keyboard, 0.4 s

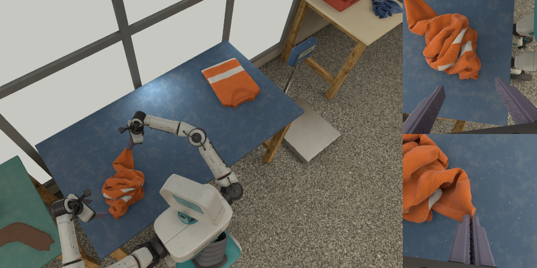R -351 1545 783, -32 94 -13, -37 0 93, 3. L -441 1425 406, 21 94 27, 78 0 -62, 90. Base. Camera 1684, 2 87 49, 100 -3 0

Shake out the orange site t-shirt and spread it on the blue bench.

R> d21 r29 w23 e2 j1 x2
